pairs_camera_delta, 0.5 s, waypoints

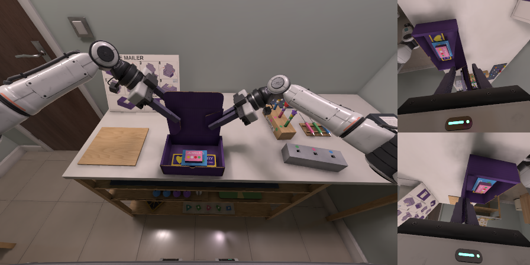R 54 -30 569, -77 43 48, 0 74 -67, 9. L -82 -72 526, 61 47 63, -3 -79 61, 52. Base. Head 0 48. Camera 1326, 0 -67 -74

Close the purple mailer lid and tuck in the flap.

R: position x=+0 y=+0 z=+0 rotation rx=+0.0 ry=-0.1 rz=+0.1 grip=-9 | L: position x=+19 y=-59 z=-59 rotation rx=+6.8 ry=-17.3 rz=+11.4 grip=-1 | base forward=+0 left=+0 turn_left=+0.0 | head pan=-0.1 tilt=-0.1
